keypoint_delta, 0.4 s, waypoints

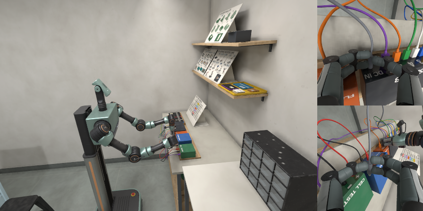R 55 845 1289, 0 56 83, 18 -81 55, 3, tips 0 -12 129, 12 8 130, -12 9 130. L 78 939 1582, 2 94 34, -3 -34 94, 3, tips 0 12 130, 12 -7 130, -12 -9 131. Base. Camera 1800, -3 35 93, 100 8 0

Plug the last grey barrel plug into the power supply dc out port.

R504493501503501500501509496t500511493i500491495m500491495 L501496499499495514500505485t500508501i500490500m500492500 B500500500
